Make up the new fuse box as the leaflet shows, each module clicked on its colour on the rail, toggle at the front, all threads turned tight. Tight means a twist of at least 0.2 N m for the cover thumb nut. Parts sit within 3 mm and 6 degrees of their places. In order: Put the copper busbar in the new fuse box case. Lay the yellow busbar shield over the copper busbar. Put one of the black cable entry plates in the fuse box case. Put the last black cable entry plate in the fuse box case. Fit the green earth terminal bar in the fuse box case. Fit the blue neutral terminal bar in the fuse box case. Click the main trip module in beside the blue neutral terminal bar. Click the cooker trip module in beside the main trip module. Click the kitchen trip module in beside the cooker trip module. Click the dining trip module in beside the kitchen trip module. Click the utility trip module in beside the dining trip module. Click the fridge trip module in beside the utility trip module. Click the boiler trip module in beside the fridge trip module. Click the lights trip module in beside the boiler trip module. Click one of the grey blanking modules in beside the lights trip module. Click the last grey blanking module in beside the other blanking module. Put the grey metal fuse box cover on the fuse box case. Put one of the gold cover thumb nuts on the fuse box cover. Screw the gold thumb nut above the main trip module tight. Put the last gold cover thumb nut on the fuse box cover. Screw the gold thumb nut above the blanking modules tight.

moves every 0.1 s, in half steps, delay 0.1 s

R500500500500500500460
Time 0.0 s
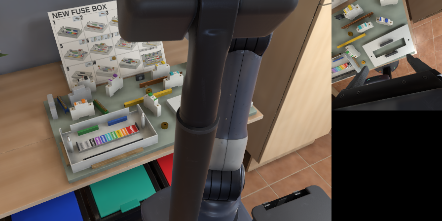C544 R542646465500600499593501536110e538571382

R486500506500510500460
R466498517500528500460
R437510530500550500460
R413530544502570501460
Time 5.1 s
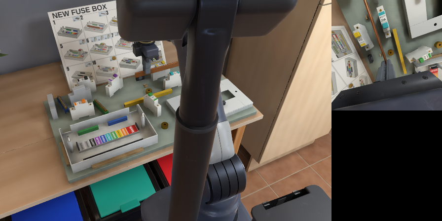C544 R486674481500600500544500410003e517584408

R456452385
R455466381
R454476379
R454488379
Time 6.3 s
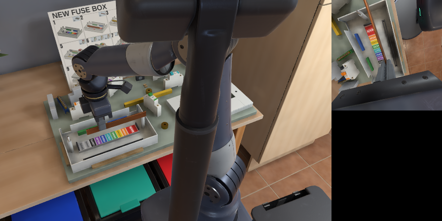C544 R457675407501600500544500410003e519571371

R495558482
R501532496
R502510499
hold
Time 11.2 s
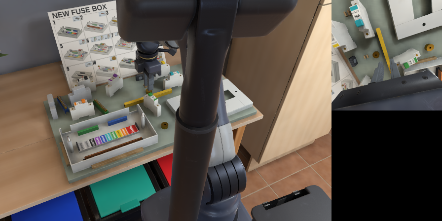C544 R489684470500600500546499411019e518581403

R502548499
R502554499
R502542499
R501524498
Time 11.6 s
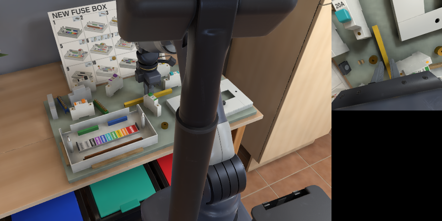C544 R489695470501600499546499411019e516584408

R501510498
hold
hold
R502498501499500502481
hold
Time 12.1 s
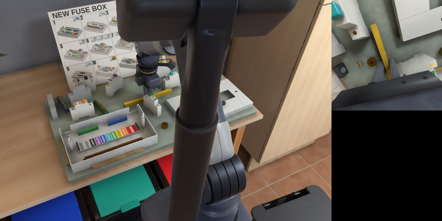C544 R489697470501600500546499411019e516585410

R502500499500500500500
hold
hold
hold
R501476498
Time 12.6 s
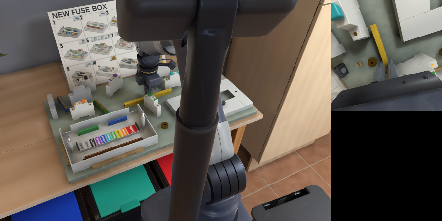C544 R489697470500600499546499411011e516585410

R501448498
R501416498
R500398492
R488402463
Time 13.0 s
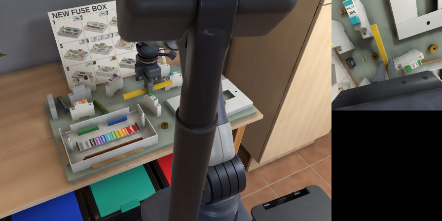C544 R489687470500600499546500411011e518582405

R474418430
R467444405
R462466393498502499500
R460482387
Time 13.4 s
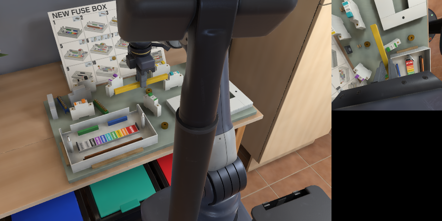C544 R483669454500600500546500411011e521575390

R460494387
R458504384
R459514388
R459526388
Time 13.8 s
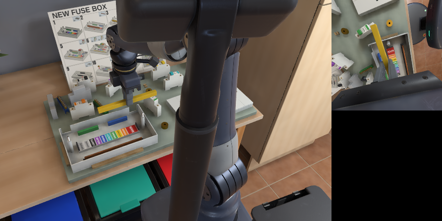C544 R475668432501600500546499411011e524571376

R461540395499502502500
R468560416
R480576440
R490570470
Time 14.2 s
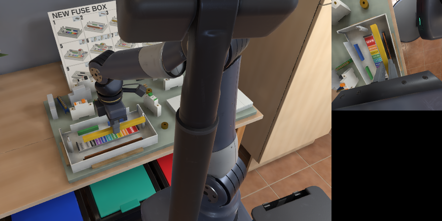C544 R466678409501600500545500411011e524570370

R496552491
R501528498
hold
R502500501
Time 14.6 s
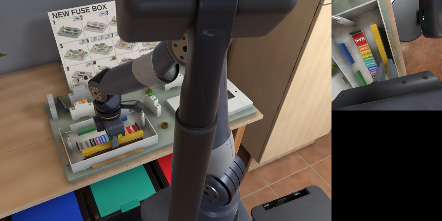C544 R465688406501600499545499410011e518571373

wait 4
R502500501
hold
hold
hold
R502506501
R503514503
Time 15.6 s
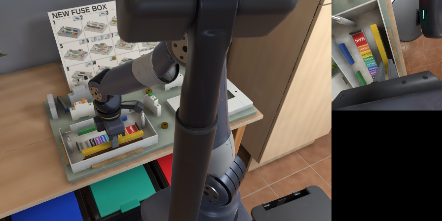C544 R465688407500600499545499411011e517572374

R503516503
R502512501
R502512499
R502514501
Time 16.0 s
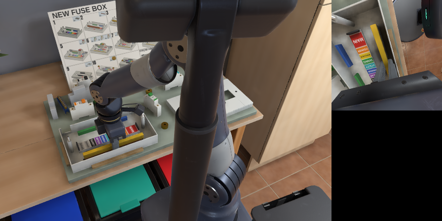C544 R466691407500600499545499411011e516572375

R502514501
R502514501
R502516501
R502520501
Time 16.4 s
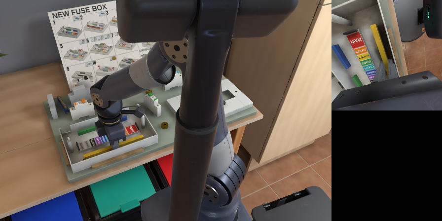C544 R466693407500600499545499411011e514573376

R501520502
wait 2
R501512502
R502504501
R502500501
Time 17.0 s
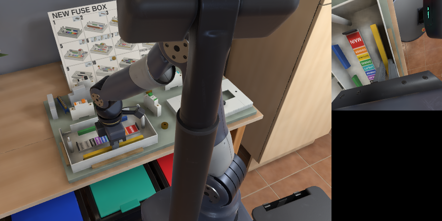C544 R466694407500600499545499411011e514573376

R502496501
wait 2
R501498502
R501500502500500500510
R501502502500500500507
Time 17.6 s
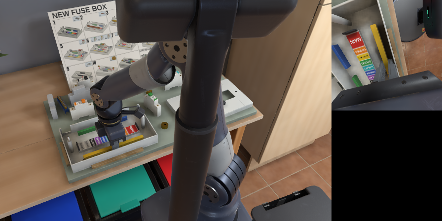C544 R466694407500600499545499411011e514573376

hold
hold
R502496499
R502478499
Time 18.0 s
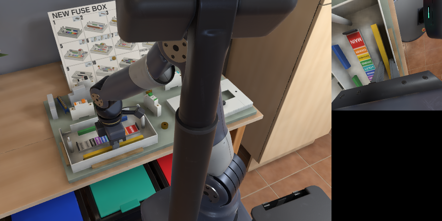C544 R466694407500600499545499411018e514573376

R503458505
R506442529
R510434559
R515446592501502498500
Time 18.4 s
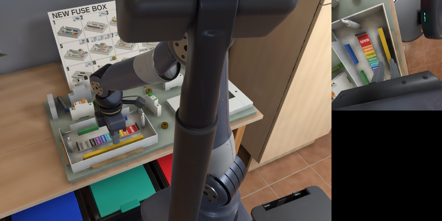C544 R466686409500600499545499411018e518571374

R517466615501504498505
R520484626
R521490629500502500500
R522496627500504500500
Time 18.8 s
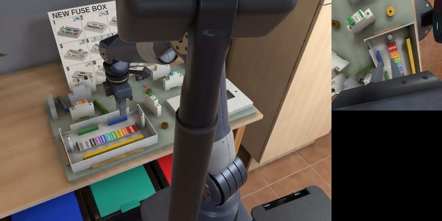C544 R470677436501600499543499410023e518573381

R521500629
R519506628502502501500
R521510629502502501500
R522514625502504499500
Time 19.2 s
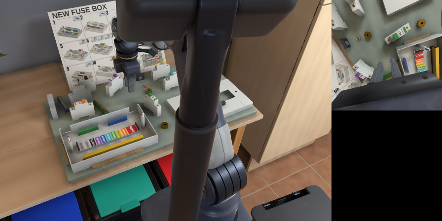C544 R473677461500600498541499409023e514580398

R520520624
R518528620502502501500
R518534611502502501500
R513536579502502501500
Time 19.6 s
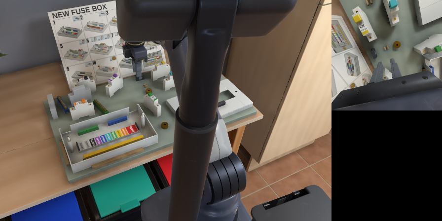C544 R478683491500600499539499408023e511592417

R508536544
R503520518
R501506504
hold
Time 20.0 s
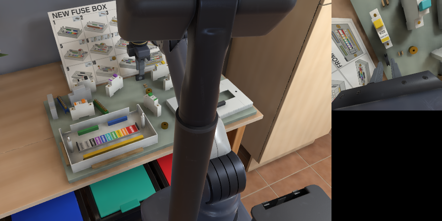C544 R480688500500600499539499408023e510602426

hold
hold
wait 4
R501518496500502500500
R501536496500504500500
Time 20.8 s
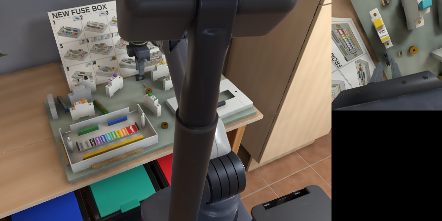C544 R479689500500600499539499408023e510602426

R501536496
R501520498
R501510496
hold
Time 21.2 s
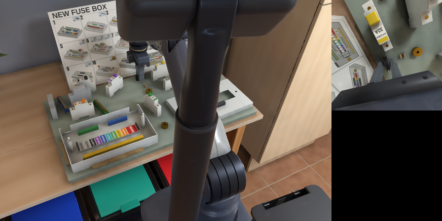C544 R479695499500600499537499407023e509603427

hold
R502498501500500500477
hold
hold
